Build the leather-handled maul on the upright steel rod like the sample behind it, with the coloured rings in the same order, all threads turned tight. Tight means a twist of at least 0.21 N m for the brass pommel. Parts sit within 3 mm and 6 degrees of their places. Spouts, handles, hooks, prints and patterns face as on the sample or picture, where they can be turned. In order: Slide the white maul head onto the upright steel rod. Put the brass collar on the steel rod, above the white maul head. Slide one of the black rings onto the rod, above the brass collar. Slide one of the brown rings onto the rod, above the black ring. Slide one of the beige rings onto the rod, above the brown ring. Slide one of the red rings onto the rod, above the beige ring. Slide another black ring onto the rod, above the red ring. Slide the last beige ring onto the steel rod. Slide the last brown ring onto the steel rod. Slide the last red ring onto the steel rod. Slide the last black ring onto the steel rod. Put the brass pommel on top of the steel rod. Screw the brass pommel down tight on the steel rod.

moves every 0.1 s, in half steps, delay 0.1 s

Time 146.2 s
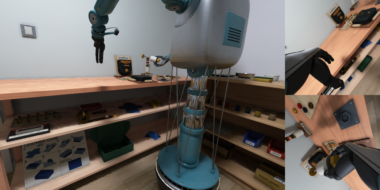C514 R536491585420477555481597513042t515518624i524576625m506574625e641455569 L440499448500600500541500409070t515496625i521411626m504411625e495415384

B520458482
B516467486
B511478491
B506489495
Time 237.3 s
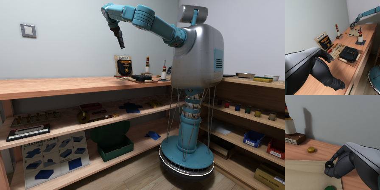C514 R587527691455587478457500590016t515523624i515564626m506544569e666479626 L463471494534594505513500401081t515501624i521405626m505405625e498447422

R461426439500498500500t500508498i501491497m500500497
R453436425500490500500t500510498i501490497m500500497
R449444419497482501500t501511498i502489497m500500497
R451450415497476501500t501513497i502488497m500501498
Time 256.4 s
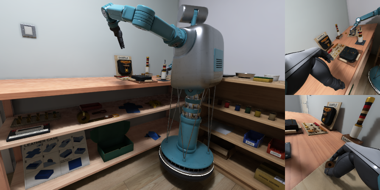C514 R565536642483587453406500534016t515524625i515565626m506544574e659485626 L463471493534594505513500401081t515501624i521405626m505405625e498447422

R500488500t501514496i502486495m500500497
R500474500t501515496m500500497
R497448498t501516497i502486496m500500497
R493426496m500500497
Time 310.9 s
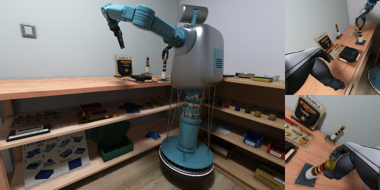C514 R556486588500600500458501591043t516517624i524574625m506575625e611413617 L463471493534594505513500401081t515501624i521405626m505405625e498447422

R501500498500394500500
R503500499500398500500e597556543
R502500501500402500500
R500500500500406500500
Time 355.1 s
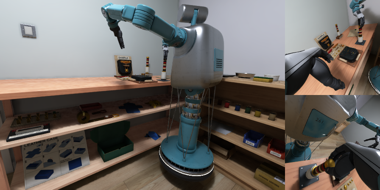C514 R556487588499600500472500404026t515527624i524568625m506569625e628434632 L463471493534594505513500401081t515501624i521405626m505405625e498447422

R500500500500570500500t503527490i498485495m499487495
R500500500500570500500t504531488i498483495m499485495e542454482
R500500500500572500500t505534485i497481494m499484493
R500500500500570500500t505536484i497480493m500483493
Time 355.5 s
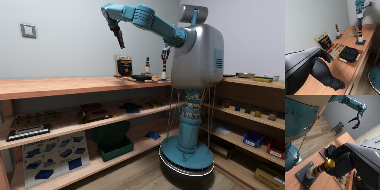C514 R556487588500600501427500431026t515527624i524568625m506568625e638427630 L463471494534594505513500401081t515501624i521405626m505405625e498447422

R499500497500568500500e510440466
R498500499498568499500e500448468
R500500500498568499500e491468479
R500500500500568500500e484492496
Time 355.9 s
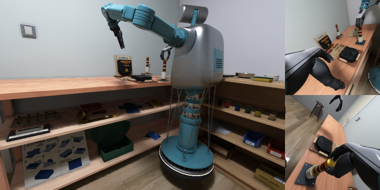C514 R556487588500600501403500476025t515528624i525567625m507568625e641414623 L463471493534594505513500401081t515501624i521405626m505405625e498447422

R497500501500570500500e470504504
R497500501500572500500
R497500501500572500500
R498500499499572502500
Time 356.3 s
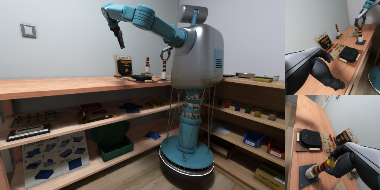C514 R556487588501600501404500527025t515528624i525567625m507568625e635412621 L463471494534594505513500401081t515501624i521405626m505405625e498447422

R500500500499572502500
R500500500500572500500e432462453
R497500501500572500500
R497500501500572500500t505531487i496482494m499485494
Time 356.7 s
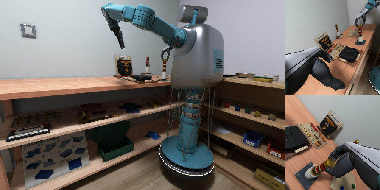C514 R556487588500600500431500572025t515528624i525567625m507568625e622405614 L463471494534594505513500401081t515501624i521405626m505405625e498447422

R500500500500572500500t505526490i496485495m499488495
R500500500500572500500t505529488i496483494m499486494e444502473
R500500500499570502500t505533486i497481494m499484494
R499500502500570500500t505536484i497480493m499483493
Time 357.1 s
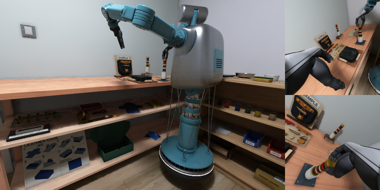C514 R556487588501600500478500598026t516527624i524568625m506568625e608403605 L463471493534594505513500401081t515501624i521405626m505405625e498447422

R499500502500570500500
R500500500500570500500m500484493
R500500500500568500500
R500500500500556500500
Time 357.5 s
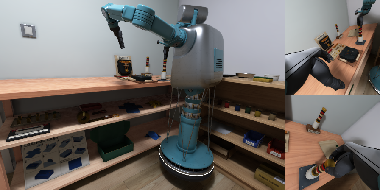C514 R556487588500600499530501595025t516528624i523568625m505568625e599404600 L463471493534594505513500401081t515501624i521405626m505405625e498447422

R500500500500532500500
Rt503531487i498482494m500486494
Rt502524492i499485496m500489496
hold
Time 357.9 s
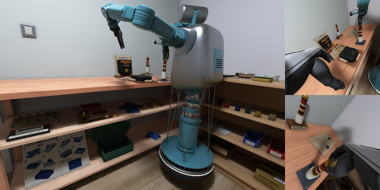C514 R556488588500600499555501584025t516528624i523568625m505568625e596406599 L463471493534594505513500401081t515501624i521405626m505405625e498447422

R499498502500500500500t501516495i499490497m500493497
R499500502500504500500t500504499i499498499m500498499
Rt500500499i499501500m500501500
R500500500500494500500t500499500i499502500m500501500
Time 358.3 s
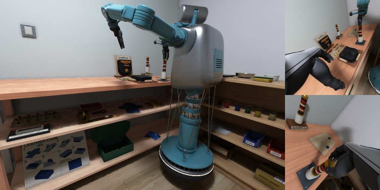C514 R556488588500600499556501583027t516526624i524568625m505568625e596406599 L463471494534594505513500401081t515501624i521405626m505405625e498447422

R500500500500482500500i500502500m500502500
R500498500500468500500t500499500i500502500m500503500
R502500501500452500500t500493500i500507500m500507500
R502500501500434500500t500492500i500505500m501507500
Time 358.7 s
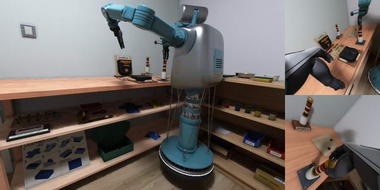C514 R556487588500600499545501589032t516524624i523571625m505571625e597405600 L463471493534594505513500401081t515501624i521405626m505405625e498447422

R503500499500422500500i500502500m501503500
R501500498500418500500t500498500e548494529
R500500500500422500500t500501500
R500500500500434500500
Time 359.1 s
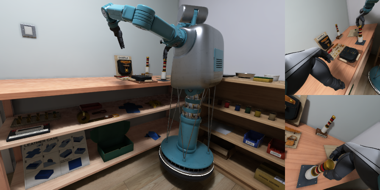C514 R556488588501600500491500600044t516517624i523575625m506576625e605404605 L463471494534594505513500401081t515501624i521405626m505405625e498447422

R500500500500450500500i500501500
R500500500500474500500
hold
hold
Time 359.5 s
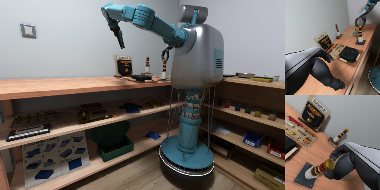C514 R556487589501600500456500590043t516518624i523575625m506576625e613405611 L463471494534594505513500401081t515501624i521405626m505405625e498447422

hold
Rt499503500i500497500m500497500
Rt499504500i500496500m500496500
Ri500496500m500496500
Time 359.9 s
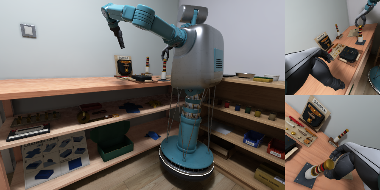C514 R556487588501600500456500590040t515519624i523574625m506574625e613405611 L463471494534594505513500401081t515501624i521405626m505405625e498447422

Rt500503500i500496500m500496500
Rt500503500i500496500m500496500
Rt500503500i500496500m500496500
Rt500498500i500496500m500496500
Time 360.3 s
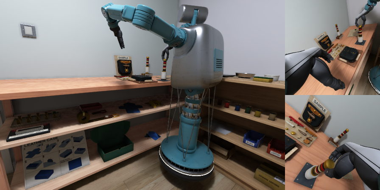C514 R556487588501600500456500590032t515522624i523569625m506569625e613405611 L463471493534594505513500401081t515501624i521405626m505405625e498447422

Ri500501500m500496500
Rm500496500
Rt500503500i500499500m500499500
Rt501518496i499491498m500494497
Rt502524494i499488497m499491496
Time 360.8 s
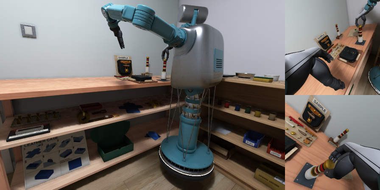C514 R556487589501600500456500590031t515522624i523568625m506566625e613405611 L463471494534594505513500401081t515501624i521405626m505405625e498447422

R500500500500508500500t502518496i499491498
R500498500499530502500t502521494i499489497m500490496
R501498498499552502500t502525493i498486496m500489496e463488468
R501498498500566500500t503526491m500489495
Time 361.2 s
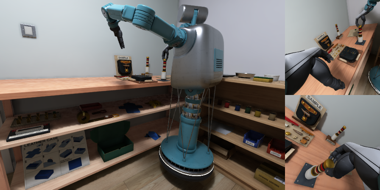C514 R556488589500600500470500595026t515525624i524567625m506564624e611405610 L463471494534594505513500401081t515501624i521405626m505405625e498447422

R501498498500572500500t504529491i497483495m500486495
R501498498498574499500t504530489m500485494
R503498499498572499500t505534487i497481493m499483493
R501500498500570500500t506538484i497479492m499482491
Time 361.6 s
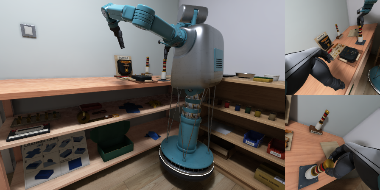C514 R556488588500600499523501597025t514525624i524566625m507564625e601404603 L463471494534594505513500401081t515501624i521405626m505405625e498447422

R501498498500560500500e476504482
R500498500500532500500m499482492
hold
hold
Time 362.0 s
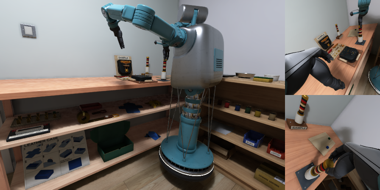C514 R557488588500600500554500584024t514526624i524566625m507564625e596405599 L463471494534594505513500401081t515501624i521405626m505405625e498447422

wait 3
R498498499
hold
hold
R501498498497504501500t506534487i497481493m499484492
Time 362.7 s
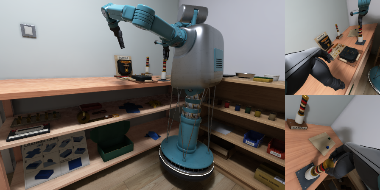C514 R556488588500600500554500584024t514526624i524566625m507563625e596405599 L463471494534594505513500401081t515501624i521405626m505405625e498447422

R501498498499508502500t503516496i499491498m499493497
R500498500499502502500t500499500i500501500m500501500
R500498500500494500500
R500498500500490500500t500499500i500501500m501502500
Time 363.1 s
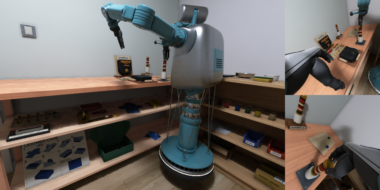C514 R557487588500600499555501583028t514524624i524567625m506564625e596405599 L463471493534594505513500401081t515501624i521405626m505405625e498447422

R499498502500484500500t500499500i500502500m500502500
R499498502500466500500t500497500i500503500m500504500
R499500502500446500500t500493500i500509500m500511500
R498500499500424500500t501494500i500507500m500511500
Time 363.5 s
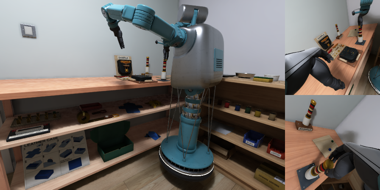C514 R556487588500600500538500593034t514521624i524570625m506568625e598405600 L463471493534594505513500401081t515501624i521405626m505405625e498447422

R498500499500408500500t501497500i500503500m500506500e549494532
R500500500500402500500t501501500m500501500
R498500499500400500500m500499500
R498500499500398500500m500499500e581522559
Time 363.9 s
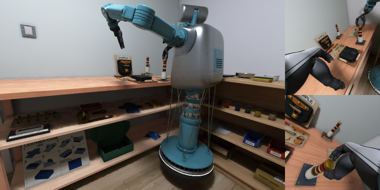C514 R556487588500600500471500596044t515517624i524575626m507577625e608404607 L463471493534594505513500401081t515501624i521405626m505405625e498447422

R500502500500398500500
R500500500500400500500e595544560
R500500500500400500500
R500500500500404500500e582552542
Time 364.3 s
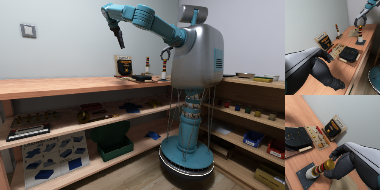C514 R556487588500600500413500549043t515518624i524575626m507576625e626411620 L463471494534594505513500401081t515501624i521405626m505405625e498447422

R500502500500408500500
R500500500500418500500
R500500500500430500500
R500498500500452500500
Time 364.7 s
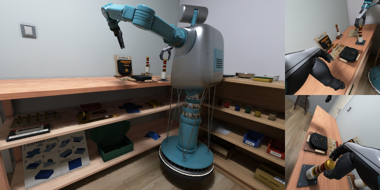C514 R556487588500600500401500487043t515518624i524575626m507576625e640421627 L463471494534594505513500401081t515501624i521405626m505405625e498447422

hold
R500500500
hold
hold
hold
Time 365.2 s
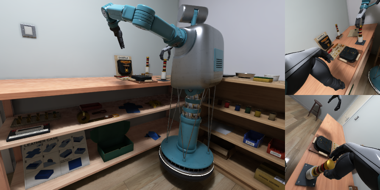C514 R556487588500600500404500473043t515518624i524575626m507576625e641425629 L463471494534594505513500401081t515501624i521405626m505405625e498447422

hold
R500502500
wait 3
Rt500504500i500496500m500496500
Rt500505500i500494500m500495500
